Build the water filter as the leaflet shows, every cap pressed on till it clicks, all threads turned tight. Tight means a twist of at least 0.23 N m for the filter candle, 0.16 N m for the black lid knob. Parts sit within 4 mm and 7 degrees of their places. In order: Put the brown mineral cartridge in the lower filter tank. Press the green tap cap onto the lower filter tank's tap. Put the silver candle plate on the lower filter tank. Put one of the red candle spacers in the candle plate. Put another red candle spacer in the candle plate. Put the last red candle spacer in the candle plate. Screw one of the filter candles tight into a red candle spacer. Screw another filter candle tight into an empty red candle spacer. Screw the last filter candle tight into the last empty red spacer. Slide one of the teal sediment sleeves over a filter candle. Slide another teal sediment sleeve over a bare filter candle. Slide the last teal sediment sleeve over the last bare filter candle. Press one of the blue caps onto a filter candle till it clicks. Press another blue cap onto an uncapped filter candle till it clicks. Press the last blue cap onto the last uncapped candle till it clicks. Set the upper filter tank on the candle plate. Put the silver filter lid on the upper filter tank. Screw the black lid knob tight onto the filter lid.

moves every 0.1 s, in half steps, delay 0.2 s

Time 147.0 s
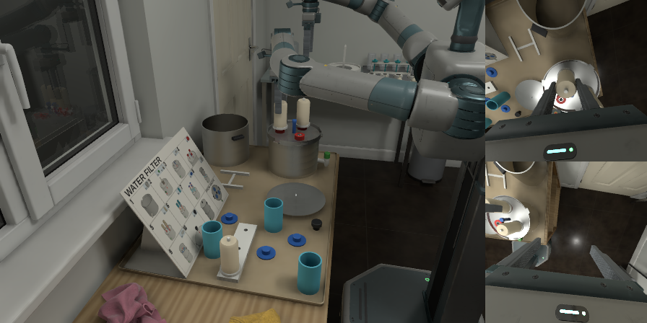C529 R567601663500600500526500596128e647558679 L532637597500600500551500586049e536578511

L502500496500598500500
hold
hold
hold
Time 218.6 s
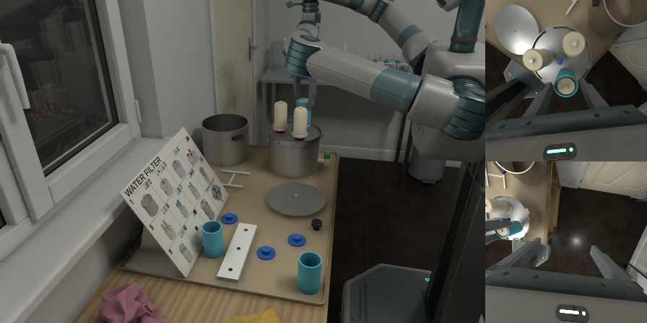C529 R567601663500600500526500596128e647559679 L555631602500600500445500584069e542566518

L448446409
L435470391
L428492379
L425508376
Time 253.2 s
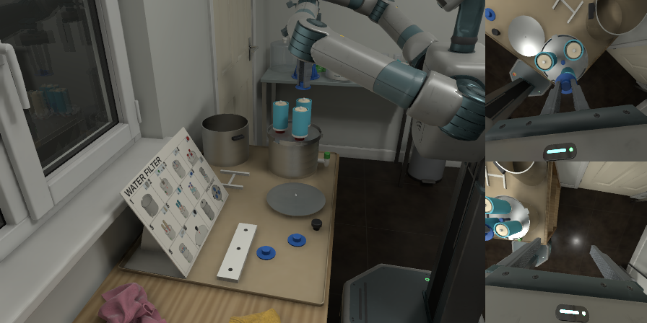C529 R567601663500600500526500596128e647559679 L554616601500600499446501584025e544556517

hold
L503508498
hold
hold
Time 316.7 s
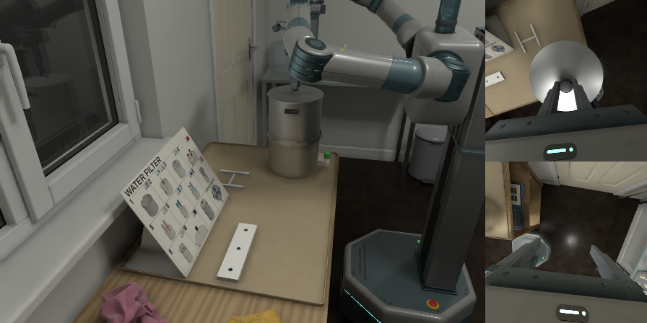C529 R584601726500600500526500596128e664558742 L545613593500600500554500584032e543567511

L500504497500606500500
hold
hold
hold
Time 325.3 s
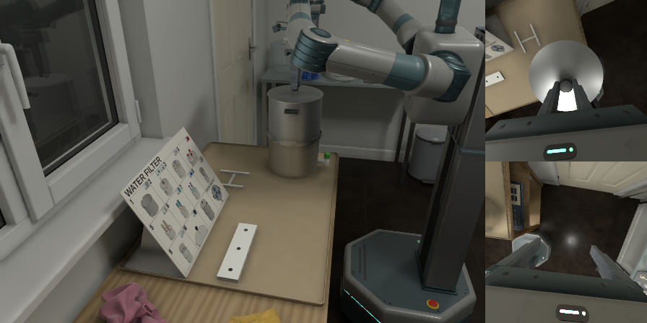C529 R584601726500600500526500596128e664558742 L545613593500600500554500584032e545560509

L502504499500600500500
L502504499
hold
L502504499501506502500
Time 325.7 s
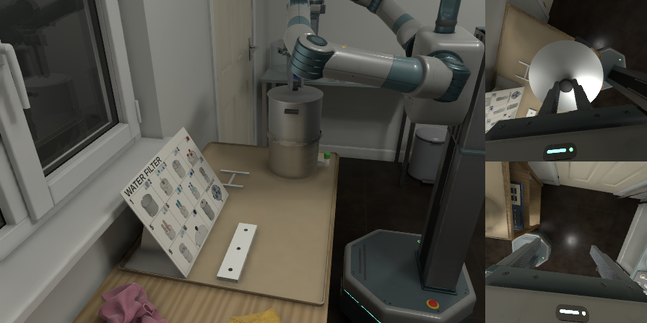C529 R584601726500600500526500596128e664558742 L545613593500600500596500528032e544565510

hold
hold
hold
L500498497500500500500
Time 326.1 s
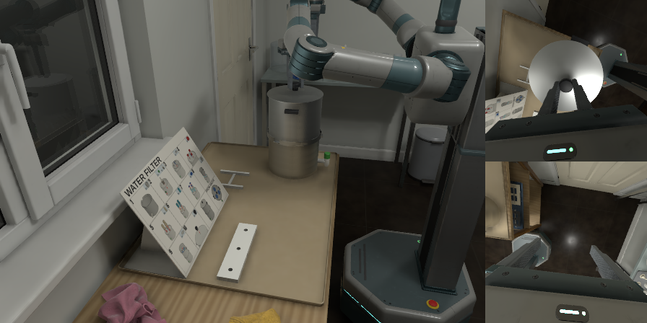C529 R584601726500600500526500596128e664558742 L545613593500600500597500523032e544566510

hold
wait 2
L503498498500500500510
hold
hold
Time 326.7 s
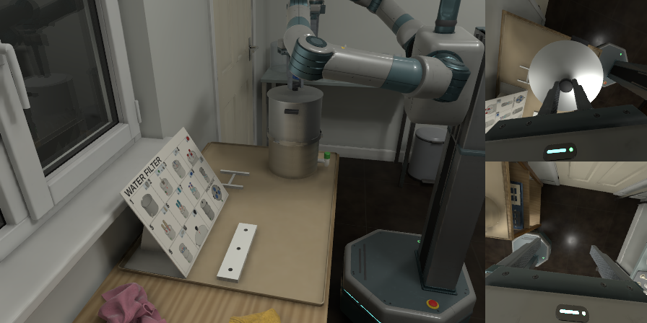C529 R584601726500600500526500596128e664558742 L545613593500600500597500523032e544566510

hold
L502500499501482502500e505482496
L502500499501438502500e511460494
L503500498501394502500
L503498498500368500500e514456495
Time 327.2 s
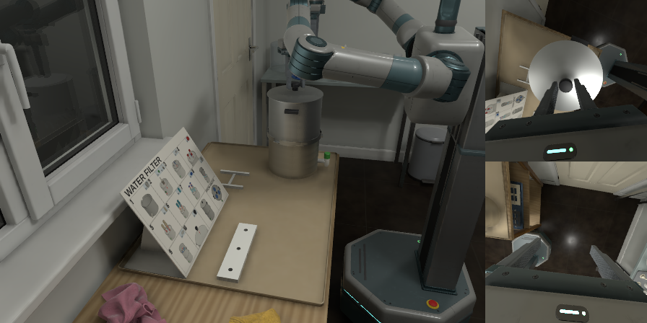C529 R584601726500600500526500596128e664558742 L545613593500600500597500525042e544565510

L503498498500358500500
L500496497502354499500
L500496497502354499500e512466496
L500496497503354500500
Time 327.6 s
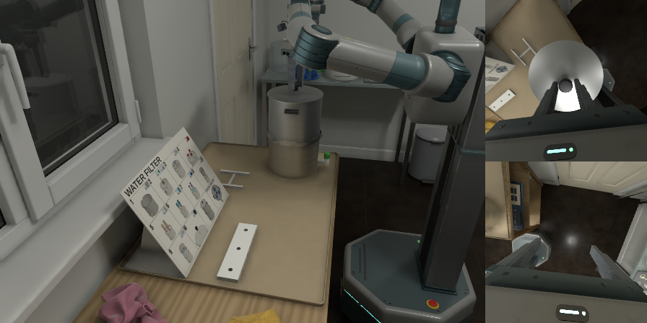C529 R584601726500600500526500596128e664558742 L545613593500600500562500579042e546557509

L502498496500356500500
L502498496500360500500e513466500
L503500498500362500500e508476501
L502498499501360502500
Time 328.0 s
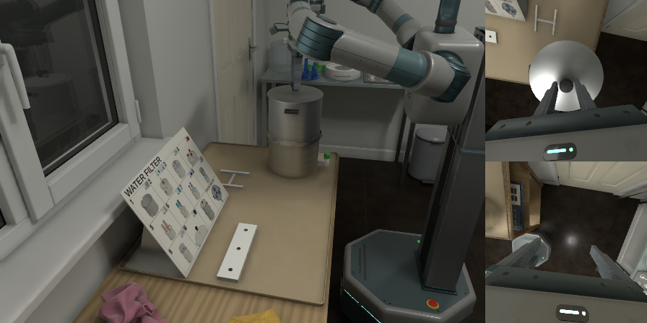C529 R584601726500600500526500596128e664558742 L545613593500600500483500599042e548552508

L502498499501358502500
L500498497501356502500
L503498498502354499500e517466502
L502498496502354499500
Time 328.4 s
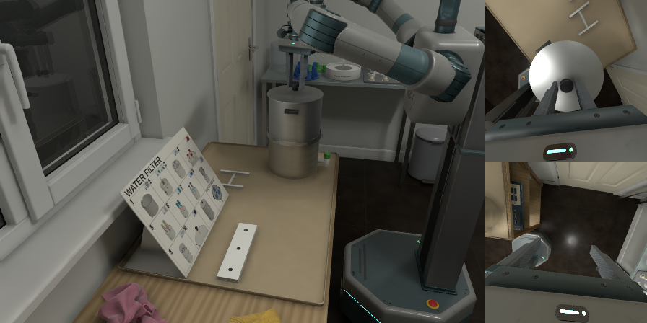C529 R584601726500600500526500596128e664558742 L545613593500600500417500556042e550547508

L502498496502354499500
L502498496500354500500e520458507
L500498497500354500500
L502498499501354502500
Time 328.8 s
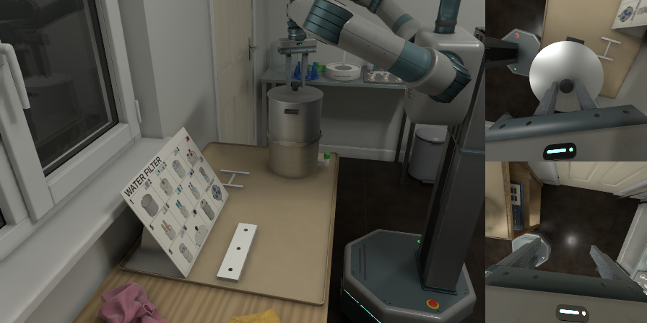C529 R584601726500600500526500596128e664558742 L545613593500600500403500476042e553541508

L502498499501354502500e527452515
L503498498500354500500
L502498496500354500500
L502498496500354500500
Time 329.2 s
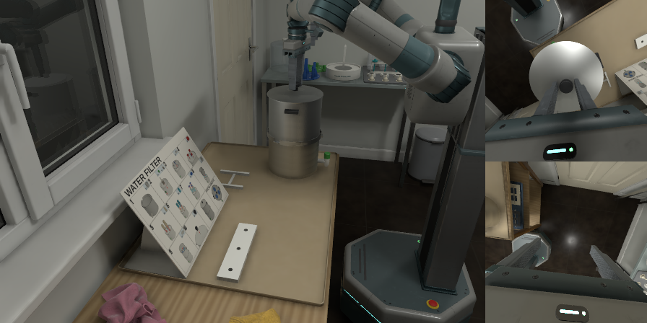C529 R584601726500600500526500596128e664558742 L545613593500600500453500412042e557533509

L500498497500364500500e531452521
L500498497500406500500
L500498497500450500500
L502498496
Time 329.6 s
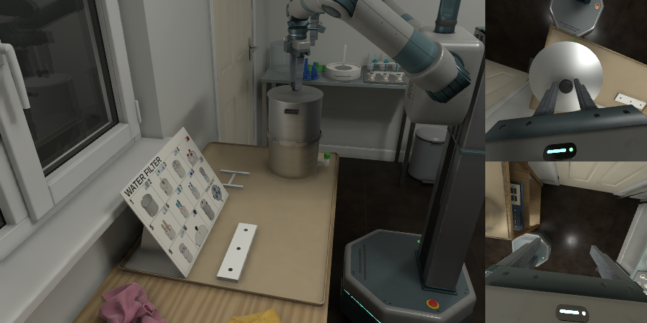C529 R584601726500600500526500596128e664558742 L545613593500600500533500406042e563525512

L502498496501496502478
hold
hold
hold
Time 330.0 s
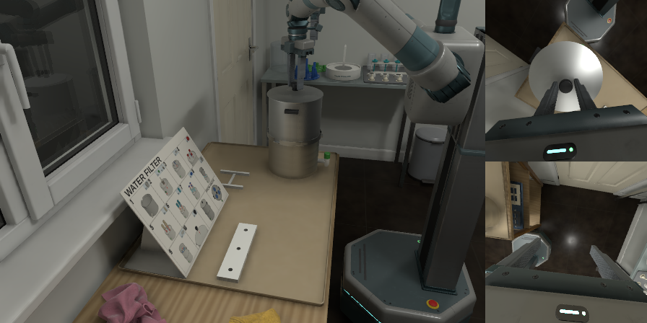C529 R584601726500600500526500596128e664558742 L545613593500600500553500415033e564522513

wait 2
L502500499500546500500
L502502499500594500500
L500502497500630500500
L499504496500642500500e463556485
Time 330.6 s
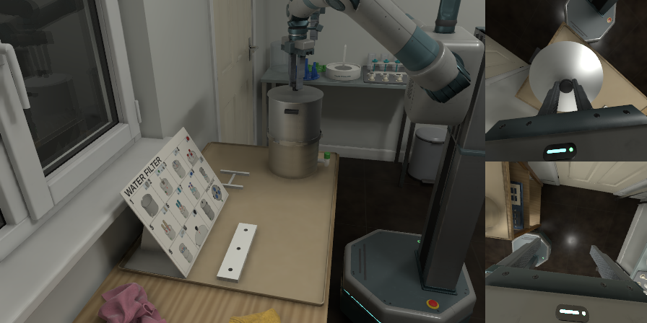C529 R584601726500600500526500596128e664558742 L545613593500600500549500413032e564523512

L500504497500646500500
L500504497500646500500
L500504497500646500500e470552493
L500504497500646500500
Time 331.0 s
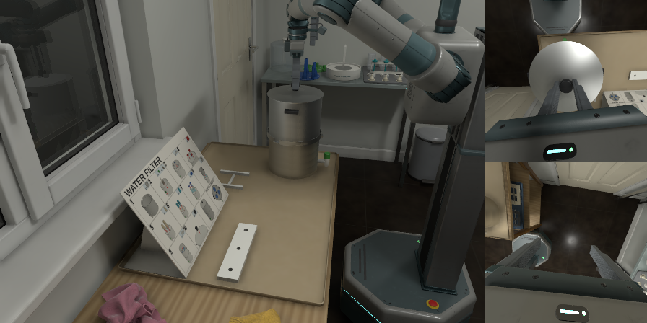C529 R584601726500600500526500596128e664558742 L545613593500600500474500403032e559531510

L502504499500648500500
L502504499500648500500e475550497
L503504498500648500500
L503504498500646500500
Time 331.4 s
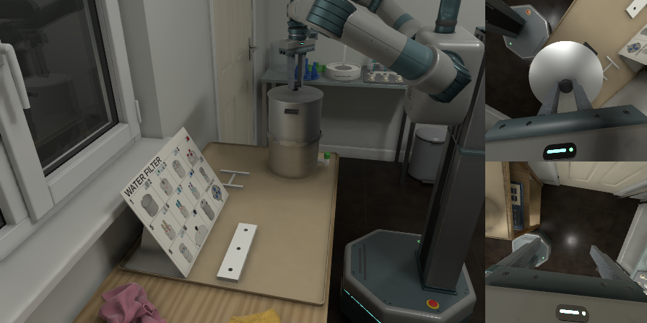C529 R584601726500600500526500596128e664558742 L545613593500600500411500454032e554539508

L503504498500646500500e480544500
L503504498500646500500
L503504498500648500500
L503504498500648500500e482542503
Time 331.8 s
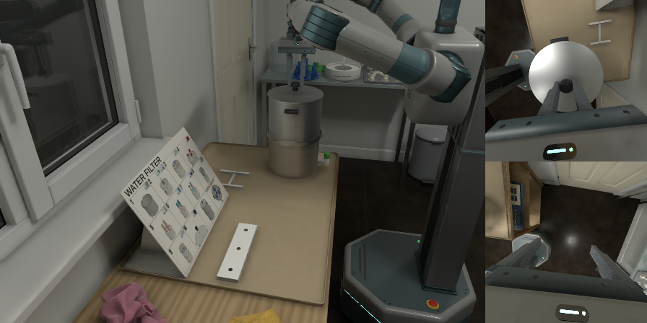C529 R584601726500600500526500596128e664558742 L545613593500600500406500535032e551546508

L503504498500648500500
L503504498500646500500
L502504496500646500500e485540507
L502504496500646500500
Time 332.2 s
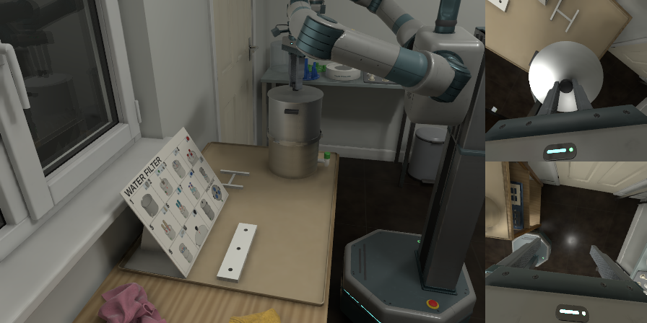C529 R584601726500600500526500596128e664558742 L545613593500600500464500593032e548552508

L502504496500648500500
L502504496500648500500e489536509
L502504496500648500500
L502504496498640501500
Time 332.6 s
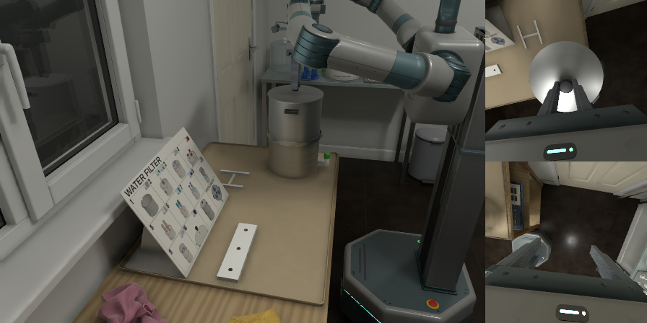C529 R584601726500600500526500596128e664558742 L545613593500600500545500589032e546558508

L502504496498600501500
L502504496500556500500
hold
hold
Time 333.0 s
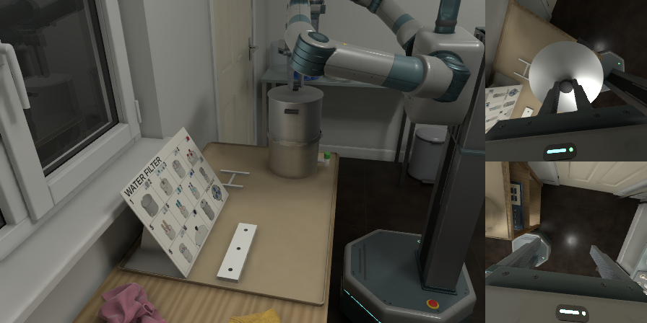C529 R584601726500600500526500596128e664558742 L545613593500600500595500532032e544563509

hold
hold
L500498497
hold
hold
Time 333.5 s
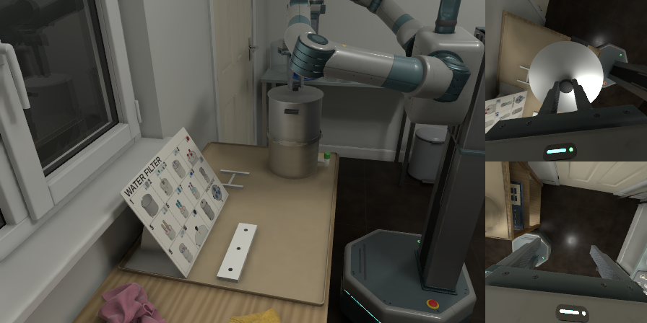C529 R584601726500600500526500596128e664558742 L545613593500600500597500523032e544564509

hold
L503498498500500500510
hold
hold
hold
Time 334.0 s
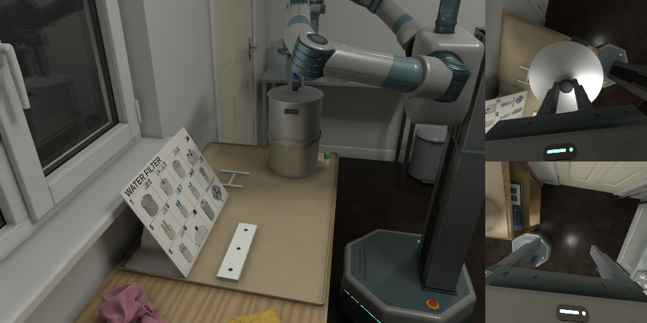C529 R584601726500600500526500596128e664558742 L545613593500600500597500523042e544564510

L502500496500482500500
L502502496500440500500
L502502496500396500500
L500498497500368500500e508472497
L500496497501358502500
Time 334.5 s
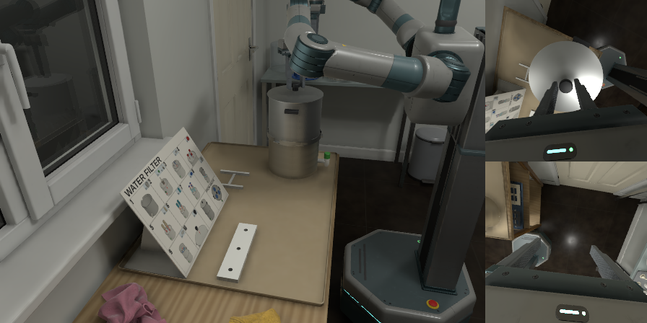C529 R584601726500600500526500596128e664558742 L545614593500600500594500533042e544564509

L500496497501354502500
L503498498500354500500e510468497
L503498498500354500500
L500498497500354500500
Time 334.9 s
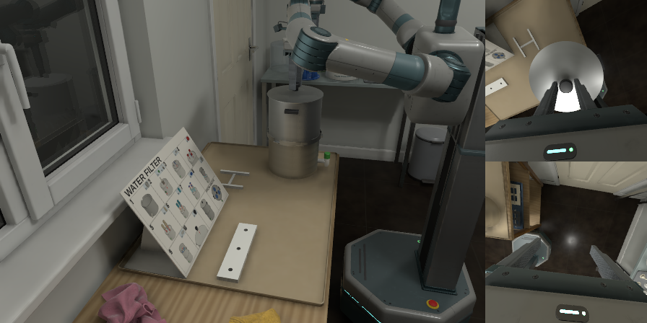C529 R584601726500600500526500596128e664558742 L545613593500600500544500590042e546559509

L500498497500354500500e513464497
L503498498503354500500
L502498496503354500500
L503498498501354502500e514464499
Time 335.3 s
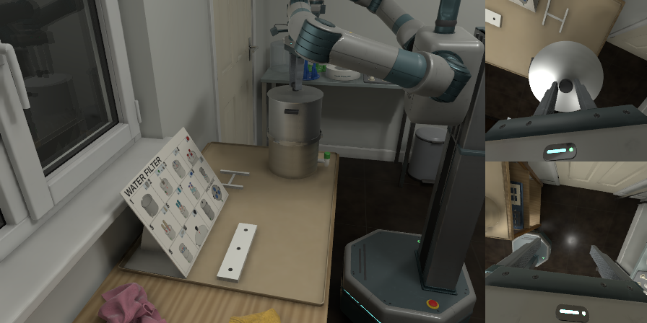C529 R584601726500600500526500596128e664558742 L545614593500600499463500593042e548553508

L502498496500354500500
L500498497500354500500e518458504
L502498499502354499500
L502498499503354500500
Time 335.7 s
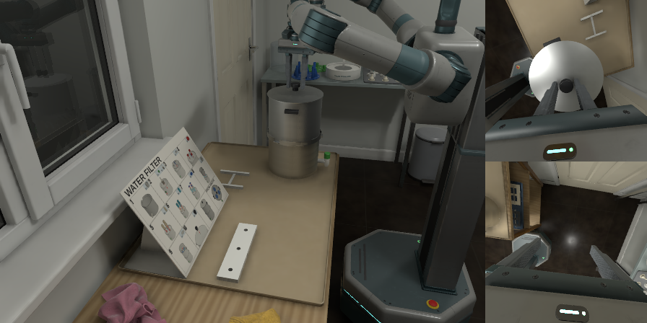C529 R584601726500600500526500596128e664558742 L545613593500600500406500534042e550547508

L503498498501354502500e520458507
L502498496500354500500
L502498496500354500500
L500498497500354500500e526454511
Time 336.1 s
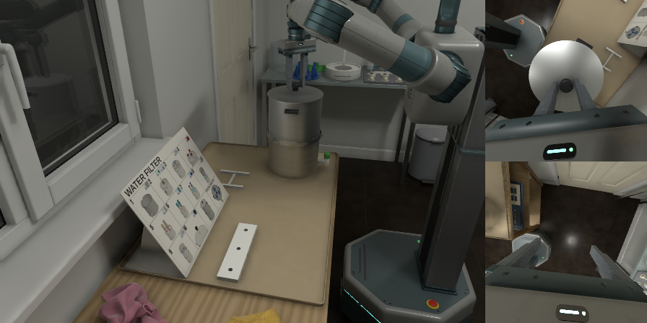C529 R584601726500600500526500596128e664558742 L545614593500600500412500453042e554540508

L500498497501354502500
L502498499501354502500
L503498498500354500500e532450519
L502498496500370500500
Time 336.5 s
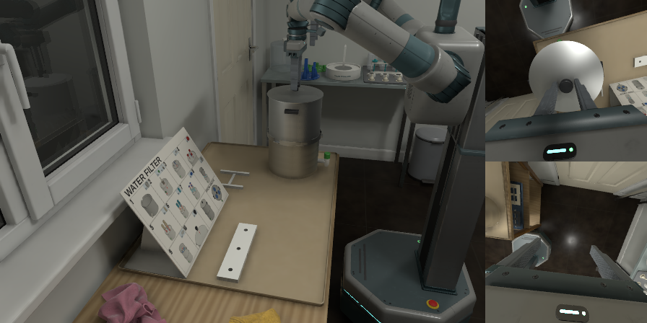C529 R584601726500600500526500596128e664558742 L545614593500600500476500403042e558532509

L502498496500414500500
hold
L500498497500486500500
L500498497500496500478
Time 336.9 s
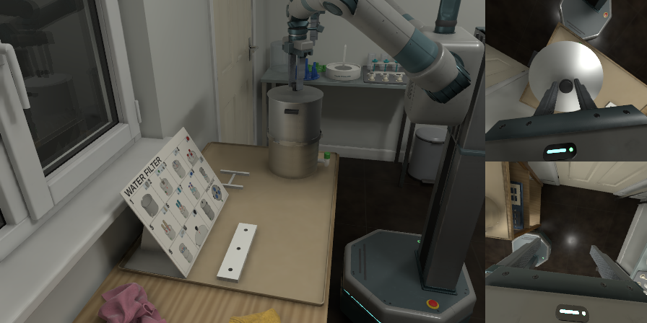C529 R584601726500600500526500596128e664558742 L545613593500600500548500412042e563524512

hold
hold
hold
hold
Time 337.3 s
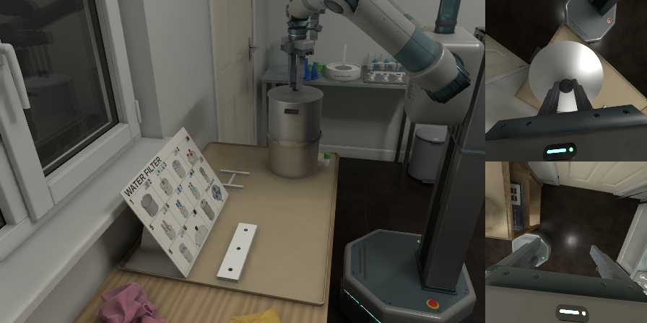C529 R584601726500600500526500596128e664558742 L545613593500600500553500415032e564524512

hold
L503500498500548500500
L503502498500594500500
L502502496500630500500
L500504497500642500500e465554487
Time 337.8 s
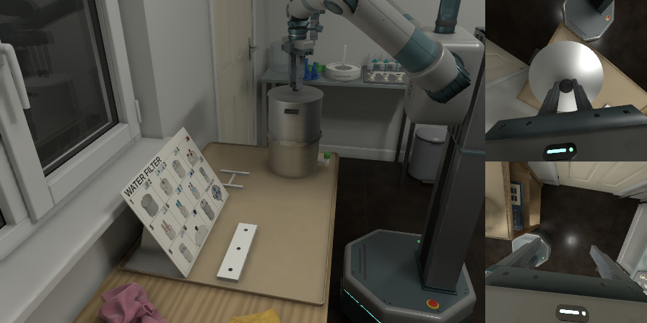C529 R584601726500600500526500596128e664558742 L545613593500600500542500409032e563524512

L500504497500646500500
L500504497500646500500
L500504497500646500500e471552492
L500504497500646500500
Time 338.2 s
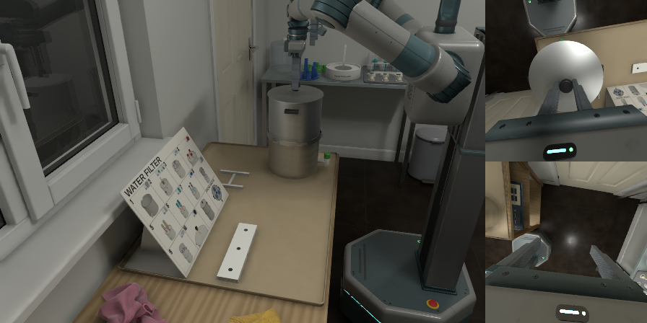C529 R584601726500600500526500596128e664558742 L545614593500600500464500407032e558532510

L500504497500648500500
L500504497500648500500e476548498
L502504496500648500500
L503504498500646500500
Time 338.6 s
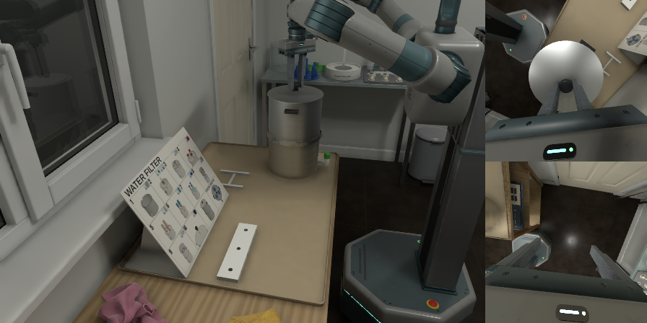C529 R584601726500600500526500596128e664558742 L545614593500600500407500464032e554540508

L503504498500646500500e480544503
L502504499500646500500
L502504499500648500500
L502504499500648500500e482542506
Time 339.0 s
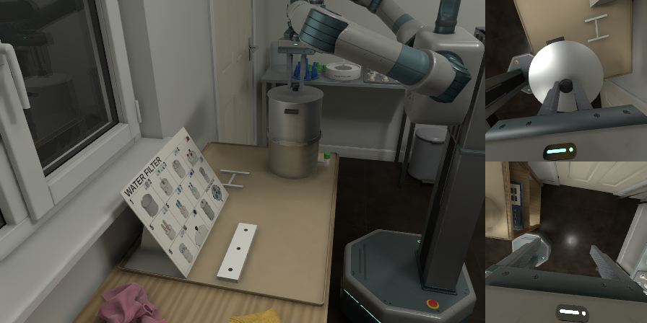C529 R584601726500600500526500596128e664558742 L545614593500600500411500545032e550547507

L503504498500648500500
L503504498500646500500
L503504498500646500500e486540508
L502504499500646500500
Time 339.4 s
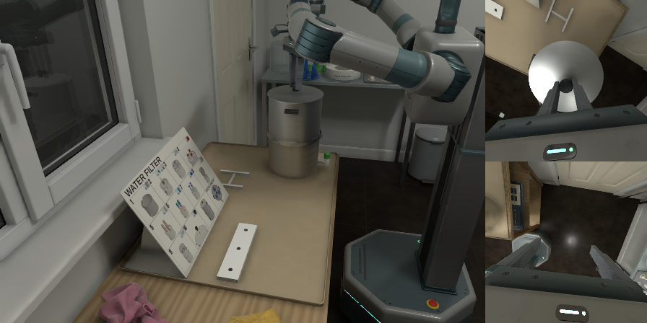C529 R584601726500600500526500596128e664558742 L545614593500600500474500597032e548553508

L502504499500648500500e489534509
L502504499500648500500
L503504498500648500500
L502504499500640500500
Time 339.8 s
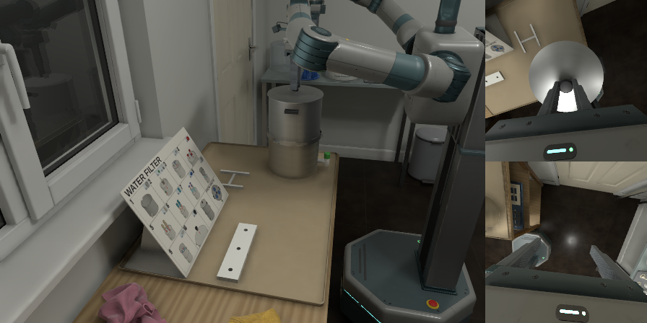C529 R584601726500600500526500596128e664558742 L545614593500600500554500584032e546559509

L502504499500600500500e494522505
L502504499500556500500
hold
hold
